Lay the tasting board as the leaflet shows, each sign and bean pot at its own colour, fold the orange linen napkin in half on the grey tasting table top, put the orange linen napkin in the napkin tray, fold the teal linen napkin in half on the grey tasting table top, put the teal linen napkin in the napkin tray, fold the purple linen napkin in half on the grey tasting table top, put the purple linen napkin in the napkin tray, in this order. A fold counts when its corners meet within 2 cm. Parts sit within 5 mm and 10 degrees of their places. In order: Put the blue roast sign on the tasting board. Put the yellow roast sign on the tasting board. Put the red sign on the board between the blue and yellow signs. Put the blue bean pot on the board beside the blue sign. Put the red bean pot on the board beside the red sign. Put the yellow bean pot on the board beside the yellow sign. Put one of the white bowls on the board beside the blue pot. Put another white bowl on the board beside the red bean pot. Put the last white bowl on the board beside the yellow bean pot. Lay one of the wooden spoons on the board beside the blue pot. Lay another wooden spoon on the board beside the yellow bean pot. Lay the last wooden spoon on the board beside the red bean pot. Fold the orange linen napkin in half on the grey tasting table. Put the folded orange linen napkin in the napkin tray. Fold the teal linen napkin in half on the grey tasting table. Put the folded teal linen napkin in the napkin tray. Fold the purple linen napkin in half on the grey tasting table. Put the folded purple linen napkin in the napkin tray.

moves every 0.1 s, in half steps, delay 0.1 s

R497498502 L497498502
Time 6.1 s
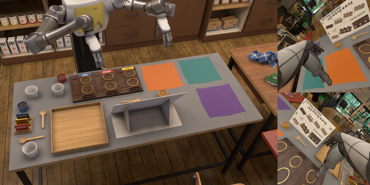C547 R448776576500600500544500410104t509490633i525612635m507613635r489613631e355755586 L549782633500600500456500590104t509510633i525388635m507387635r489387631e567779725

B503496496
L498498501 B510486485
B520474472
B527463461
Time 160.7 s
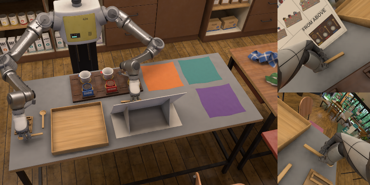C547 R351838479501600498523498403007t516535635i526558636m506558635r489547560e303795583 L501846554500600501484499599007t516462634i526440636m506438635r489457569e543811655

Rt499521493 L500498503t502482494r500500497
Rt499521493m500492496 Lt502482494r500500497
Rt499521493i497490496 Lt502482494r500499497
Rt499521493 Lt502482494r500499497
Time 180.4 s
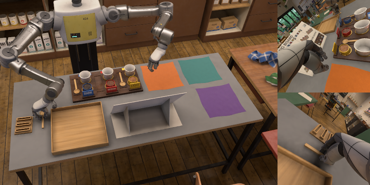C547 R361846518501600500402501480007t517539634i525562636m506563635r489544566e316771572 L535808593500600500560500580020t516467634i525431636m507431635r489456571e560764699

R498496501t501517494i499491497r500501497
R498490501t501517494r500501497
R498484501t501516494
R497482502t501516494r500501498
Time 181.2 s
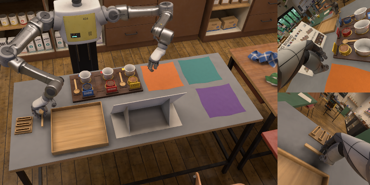C547 R361842518501600500402501480007t517539634i526562636m506563635r489546560e316769572 L535808593500600500560500580020t516467634i525431636m507431635r489456571e560764699

R498482501t501517494
R498484501t501517494
R497488502t501516494
Rt501516494
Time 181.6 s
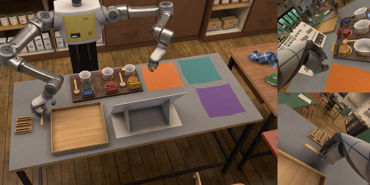C547 R361838518501600500402501480007t517539634i526562636m506563635r489546560e315767572 L535808593500600500560500580020t516467634i525431636m507431635r489456571e560764699

Rt501516494
Rt501516494
Rt500516495
R498494501t500516495
R498486501t500516494
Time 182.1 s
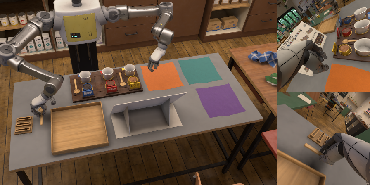C547 R361838518501600500402501480007t517539634i526562636m506563635r489546560e315767573 L535808593500600500560500580020t516467634i525431636m507431635r489456571e560764699

R498474501t500516494e504474499
R498462501t500516494e509456498
R498452501t500516494e510446500
R497448502t500516494e507448502
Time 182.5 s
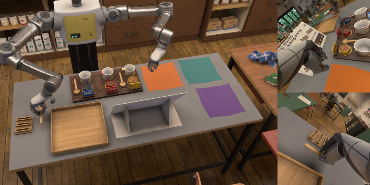C547 R361833518501600500402501480007t517539634i526562636m506563635r489546560e315761573 L535808593500600500560500580020t516467634i525431636m507431635r489456571e560764699

R501450504500496500500t500516495e505454504
R506454508500490500500t500516495e501466504
R510464513500482500500t500516494e495478506
R513478518500474500500t500516494e490486507
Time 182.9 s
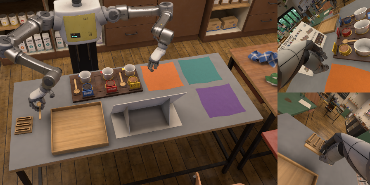C547 R362823518501600500403501477007t517539634i526562636m506563635r489546560e315751574 L535808593500600500560500580020t516467634i525431636m507431635r489456571e560764699

R517486522500468500500t500516494
R518490524500466500500t500516494
R521494525500464500500t500516494
R521494525500464500500t500516494
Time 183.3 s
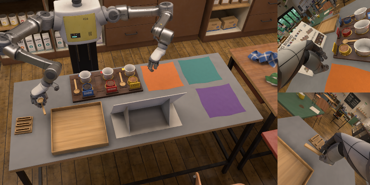C547 R366819522501600500410500456007t517539634i526562636m506563635r489546560e312749576 L535808593500600500560500580020t516467634i525431636m507431635r489456571e560764699

R521494525500464500500t500516495
R518492524502464499500t500516495
R521494525500462497500t500516494
R521494525499462498500t500516494
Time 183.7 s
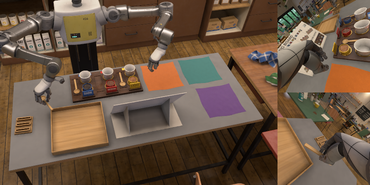C547 R371818527500600500425500434007t517539634i526562636m506562635r489546560e309748578 L535808593500600500560500580020t516467634i525431636m507431635r489456571e560764699

R519494526500464500500t500516494e489492508
R521492525502464499500t500516494
R521492525500464497500t500516494
R519492523499464498500t500516494e477512509
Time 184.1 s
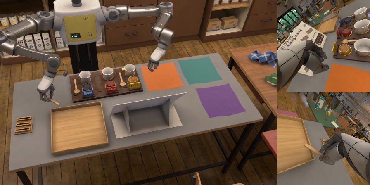C547 R375817532500600500446500416007t517539634i526562636m506563635r489546560e305746580 L535808593500600500560500580020t516467634i525431636m507431635r489456571e560764699

R518492524500464500500t500516495e483512508
R518494524500464500500t500516495e484502509
R521494525500462497500t500516494
R521492525500462497500t500516494
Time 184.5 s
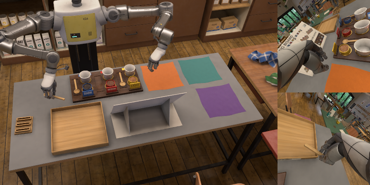C547 R380816537500600500471500404007t517539634i526562636m506562635r489546560e301747582 L535808593500600500560500580020t516467634i525431636m507431635r489456571e560764699

R521492525500464500500t500516494
R521494525500464500500t499516494
R522494526500464497500t499516494
R522494526500464497500t499516494
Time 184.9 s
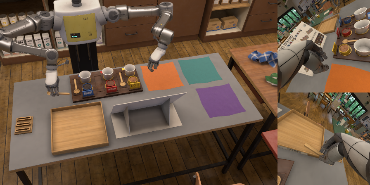C547 R385814542500600500498500400007t517539634i526562636m506563635r489546560e298747584 L535808593500600500560500580020t516467634i525431636m507431635r489456571e560764699

R525494527502464499500t499516494
R529496529500462500500t499516495
R524498522499470498500t499516495
R511498512t499516494
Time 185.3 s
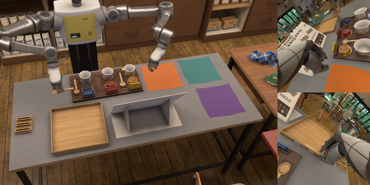C547 R391814548500600500525500403007t517539634i526562636m506562635r489546560e296747585 L535808593500600500560500580020t516467634i525431636m507431635r489456571e560764699

Rt499516494
Rt499516494
Rt499516494
Rt499516494
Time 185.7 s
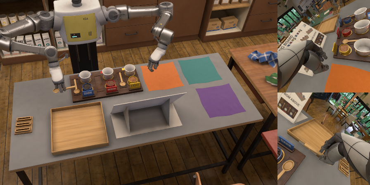C547 R392813549501600500531500405007t517539634i526562636m506562635r489546560e296748585 L535808593500600500560500580020t516467634i525431636m507431635r489456571e560764699

R500498503500498500500t499516494e504492499
R514500515500484500500t499516494
R530500527500470500500t499516494
R541502535500464500500t499516494
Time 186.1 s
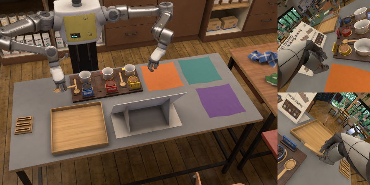C547 R394814551500600500538500407007t517539634i526562636m506562635r489546560e296747585 L535808593500600500560500580020t516467634i525431636m507431635r489456571e560764699

R543502535502464499500t499516495
R542502536502464499500t499516495
R542502536499462498500t499516494
R542502536499462498500t499516494
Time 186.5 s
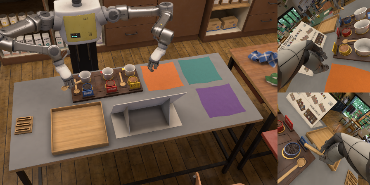C547 R404814558500600500561500421007t517539634i526562636m506562635r489546560e299748583 L535808593500600500560500580020t516467634i525431636m507431635r489456571e560764699

R541502535502464499500t499516494
R542500533502464499500t499516494e526494485
R543500535500464497500t499516494m500492496e529490486
R542500536500464497500t499516494e529494486
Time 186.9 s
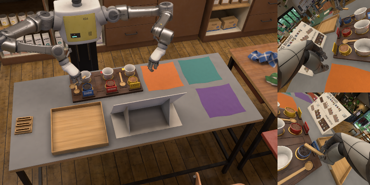C547 R413815565500600500580500440007t517539634i526562636m506562635r489546560e304748580 L535808593500600500560500580020t516467634i525431636m507431635r489456571e560764699

R541500535500462500500t499516494
R541502535500462500500t499516495m499493497
R542502533502464499500t499516495
R542502533502464499500t499516495
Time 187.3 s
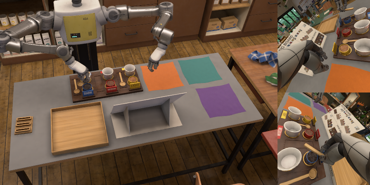C547 R422816573500600500594500465007t517539634i526562635m507562635r489546560e310746577 L535808593500600500560500580020t516467634i525431636m507431635r489456571e560764699

R541500535500464497500t499516494i498492497
R542500536499464498500t499516494
R542502536500464500500t499516494
R542502536502464499500t498516494
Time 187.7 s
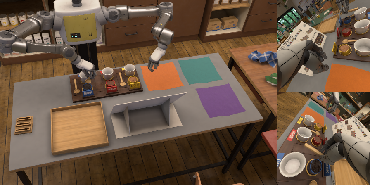C547 R432816580500600500600500491007t517539634i526562636m506562635r489546560e319744574 L535808593500600500560500580020t516467634i525431636m507431635r489456571e560764699

R541502535502464499500t498516495
R537502530499468498500t498516495e556480491
R532506526499472498500t498516494
R520520520500480500500t498516494
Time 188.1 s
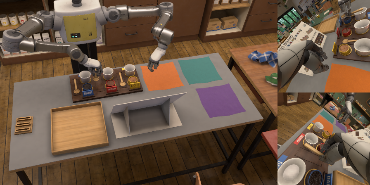C547 R441817587500600500599500516007t517539634i526562635m506562635r489546560e331740572 L535808593500600500560500580020t516467634i525431636m507431635r489456571e560764699

R510534513502488499500t498516494
R502540506t498516494
R500540503t498516494
R497540502t498516494
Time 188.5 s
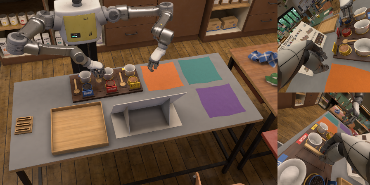C547 R443824589501600501597499524007t517539634i526562636m506562635r489546560e336744570 L535808593500600500560500580020t516467634i525431636m507431635r489456571e560764699

R497540502t498516495
R498540501t498516495
R498538501t498516494
R498532501t498516494
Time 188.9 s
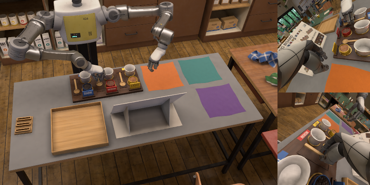C547 R443833589501600501597499523007t517539634i526562635m506562635r489546560e337752568 L535808593500600500560500580020t516467634i525431636m507431635r489456571e560764699

R497522502t498516494
R497510502t497516494
Rt497516494
Rt497516494
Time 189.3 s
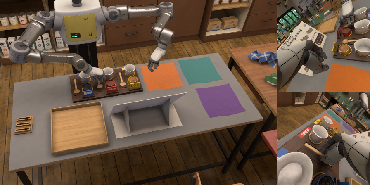C547 R443837589501600501597499523007t517539634i526562635m506562635r489546560e337757567 L535808593500600500560500580020t516467634i525431636m507431635r489456571e560764699

Rt497516494
R497500502t497516494
R497504502t497516494
R498510501498498501500t497516494
R500512503t497516494
R498510501500498500500t497516494
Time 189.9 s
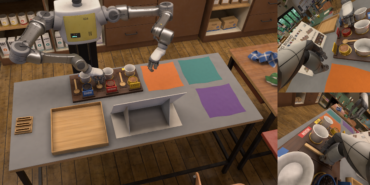C547 R443839589500600501597499524007t517539634i526562635m506562635r489546560e337758567 L535808593500600500560500580020t516467634i525431636m507431635r489456571e560764699

R498506501t497516494
Rt497516494
Rt497516495
R497498502t497516495
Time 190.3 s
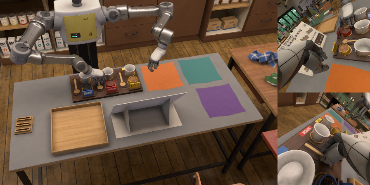C547 R443840589500600501597500525007t517539634i526562635m506562635r489546560e338759567 L535808593500600500560500580020t516467634i525431636m507431635r489456571e560764699

Rt497516494
Rt497516494
Rt498508498i499496499m500496499
Rt500500501i500499500m500499500
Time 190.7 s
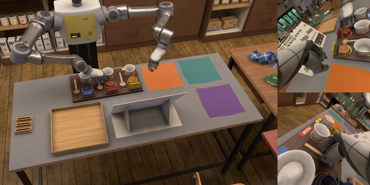C547 R443840589500600501597500525007t517539634i526562635m506562635r489546560e338759567 L535808593500600500560500580020t516467634i525431636m507431635r489456571e560764699

Rt500499500i500501500m500501500
hold
Rt500500499i500501499m500501499
Ri500501500m500501500
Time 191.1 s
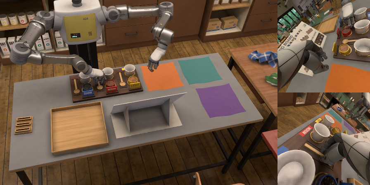C547 R443840589500600501597500525011t516537634i526563636m506564635r489546560e338759567 L535808593500600500560500580020t516467634i525431636m507431635r489456571e560764699

Rt499496500i500505500m500505500r500500501
Ri500505500r500498505
Rr500499506
Rr500499506
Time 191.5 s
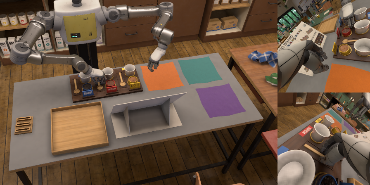C547 R443840589500600501597500525017t516534634i526568635m506568635r489545562e338759567 L535808593500600500560500580020t516467634i525431636m507431635r489456571e560764699

Rt500498500r500499506
Rt500497500
hold
Rr500500501
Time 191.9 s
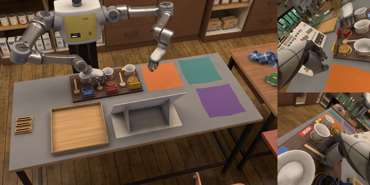C547 R443840589500600501597500525019t516534634i526569635m506569635r489544570e338759567 L535808593500600500560500580020t516467634i525431636m507431635r489456571e560764699

hold
Rt499497501
hold
R496500501
hold
Rt499496501
hold
Rt499495501
R496498501
R496492501t499494501 L493498500500498500500
R497482502e504478502 L489498498
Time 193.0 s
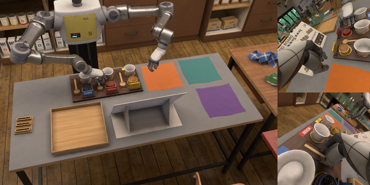C547 R443840589500600501597500525020t516533634i526569635m506569635r489544571e337759567 L535808593500600500559500580020t516467634i525431636m507431635r489456571e560764699

R500468503t500499500 L484498499500496500500
R500458503t500503499 L483498498500494500500
R500452503 L479500495500494500500
R497450502 L471502494500494500500
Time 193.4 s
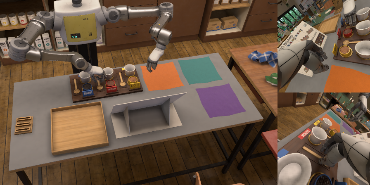C547 R443833589500600501597499525022t515531634i526569635m506569635r489544571e337753568 L532808592500600500557500582020t516467634i525431636m507431635r489456571e560765698

R497448500t500501500 L467500492499490498500
R498450501 L461500491499488498500
R497450502500502500500 L454502489500488500500
R494452499500504500500e496460511 L452502486500488500500
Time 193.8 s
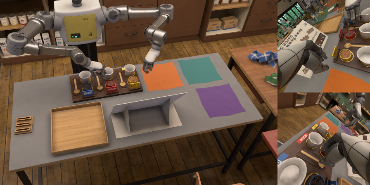C547 R443824589500600501597499525021t515532634i526569635m506569635r489544571e336744570 L526809590500600500552500586020t516467634i525431636m507431635r489456571e560767696

R486464491500512500500 L449502485500486500500
R479482485500522500500 L445504486498486501500
R473492480500530500500 L444504484498484501500
R469496475500534500500 L444502484499484498500
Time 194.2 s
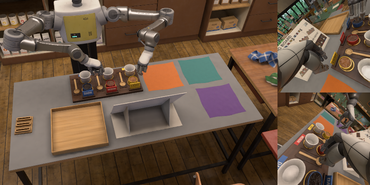C547 R440817586500600501599499513021t516532634i526569635m506569635r489544571e332739572 L514810586500600500542500591020t516467634i525431636m507431635r489456571e560771690

R468498474499536498500 L444504484499484498500
R469500475499536498500 L444504484500486500500
R469500475500536500500 L446502485500486500500
R469498475498536501500 L446502485498484501500
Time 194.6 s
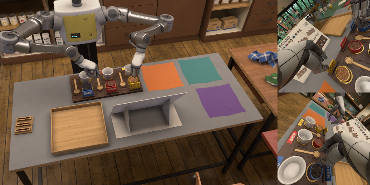C547 R434817580501600501599499487021t516532634i526569635m506569635r489544571e324744573 L503811582500600501531499595020t516467634i525431636m507431635r489456571e559778680

R469498475498534501500 L444502484498484501500
R468498477500534500500 L444504484500486500500
R467498475500536500500e480506507 L444502484499486498500
R469498475498536501500 L445502486499484498500
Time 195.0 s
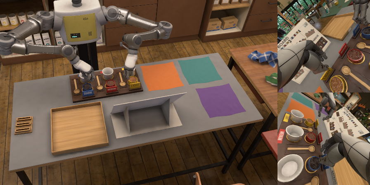C547 R428816575501600500592499461021t516532634i526569635m506569635r489544571e317747574 L492812579500600500520500598020t516467634i525431636m507431635r489456571e556785668

R469498475498536501500 L445502486500484500500
R469498475500534500500 L446504485500486500500
R469498475500534500500 L445504483500486500500
R469498475498536501500 L446504485500484500500
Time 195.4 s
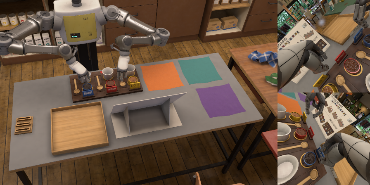C547 R421816569501600500579499439021t516532634i526569635m506569635r489544571e313748575 L481813575500600500508500600020t516467634i525431636m507431635r489456571e550790654

R469498475498536501500 L448504487500486500500
R471498477498534501500 L450504487499486498500
R472498476498534501500 L456502488499488498500
R472498476500534500500e501494502 L460502490500490500500
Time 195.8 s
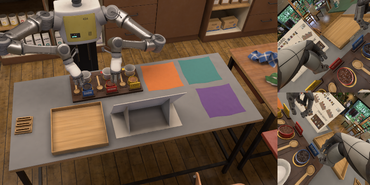C547 R415816563500600500561499420021t516532634i526569635m506569635r489544571e311749576 L470814571500600500497500600020t516467634i525431636m507431635r489456571e542794641

R473496477500534500500 L466502491500490500500
R476496481500530503500 L470500493500492500500
R479498485500524503500 L476500495500494500500
R484498489498518501500 L482500496500494500500
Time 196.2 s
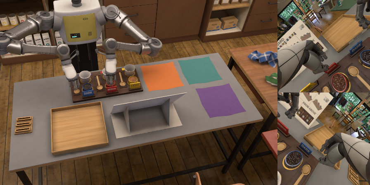C547 R410816558500600500542500409021t516532634i526569635m506569635r489544571e311748576 L464815569500600500491500600020t516467634i525431636m507431635r489456571e536796633

R490498493498512501500 L486500498
R494498495500508500500 L490500500500498500500
L494500502
R498498501
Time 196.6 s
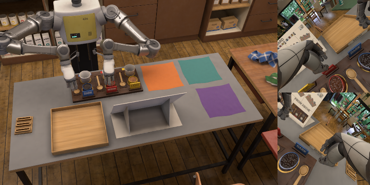C547 R408816556500600500533500405021t516532634i526569635m506569635r489544571e311748576 L460815568500600501488499599020t516467634i525431636m507431635r489456571e533797630

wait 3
L501498502
R501498502 L503498500
R502498503
hold
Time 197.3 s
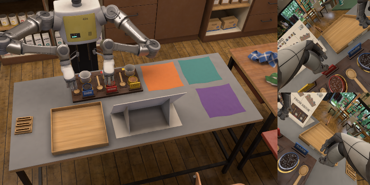C547 R408816556500600500533500405021t516532634i526569635m506569635r489544571e311748576 L461815568500600501488499599020t516467634i525431636m507431635r489456571e533797630

hold
hold
B499502500
B497507500
B495514500
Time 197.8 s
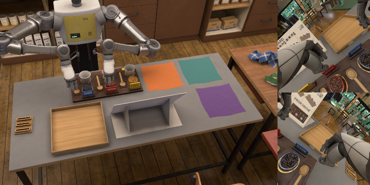C547 R408816556500600500533500405021t516532634i526569635m506569635r489544571e311748576 L461815568500600501488499599020t516467634i525431636m507431635r489456571e533797630

B492521500
B489528501
B486535501
B484542501
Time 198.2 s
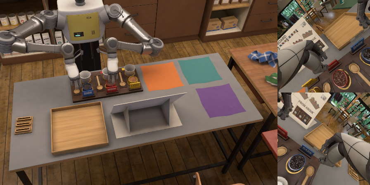C547 R415816561500600500533500406021t516532634i526569635m506569635r489544571e319748581 L468815573500600501488499599020t516467634i525431636m507431635r489456571e540797635

B482548500
B480553501
B477557501
B476561501
